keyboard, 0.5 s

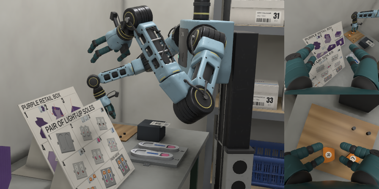R -136 535 2013, 44 90 0, 3 -1 -100, 34, tips 18 -25 109, 19 25 110, -19 25 110, -19 -25 110. L -118 138 1380, -48 57 66, 81 0 59, 85, tips 19 51 131, 19 -51 131, -19 -51 131, -19 51 131. Base. Camera 592, 1 19 98, 100 -3 0

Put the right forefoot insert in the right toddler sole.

R> a2 f17 w3
